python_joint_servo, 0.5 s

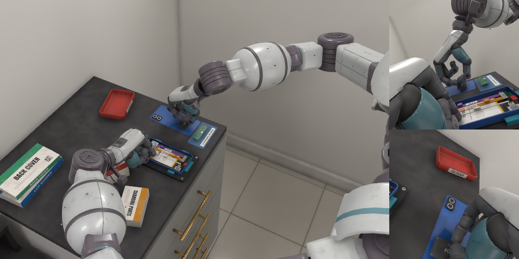R joints 77 52 -63 114 38 -81 65, 707 -214 910, -5 0 -100, 99 -14 -5, 0, tips 24 48 134, 28 67 134, 9 56 78. L joints 91 35 -82 78 141 -53 -67, 720 -22 924, -24 -49 -84, -13 87 -47, 0, tips 29 -55 100, 25 -63 154, 9 -54 93. Torso joints 477. Base. Camera 218 628 1911, 32 -60 -73, -88 -47 0
right.servo_j([1.344, 0.903, -1.107, 1.986, 0.670, -1.410, 1.129])
right.gripper.move(0.000)
right.move_thumb(0.024, 0.048, 0.134)
right.move_index(0.028, 0.067, 0.134)
right.move_middle(0.009, 0.056, 0.078)
left.servo_j([1.582, 0.614, -1.437, 1.369, 2.462, -0.928, -1.170])
left.gripper.move(0.000)
left.move_thumb(0.029, -0.055, 0.100)
left.move_index(0.025, -0.063, 0.154)
left.move_middle(0.009, -0.054, 0.093)
torso.move(0.477)
base.move(0.000, 0.000, 0.000)

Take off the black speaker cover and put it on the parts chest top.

right.servo_j([1.332, 0.898, -1.110, 1.970, 0.655, -1.392, 1.128])
right.move_thumb(0.027, 0.056, 0.129)
right.move_index(0.029, 0.062, 0.132)
left.servo_j([1.575, 0.596, -1.454, 1.351, 2.446, -0.920, -1.171])
left.move_index(0.022, -0.073, 0.156)
left.move_middle(0.008, -0.054, 0.092)
torso.move(0.476)
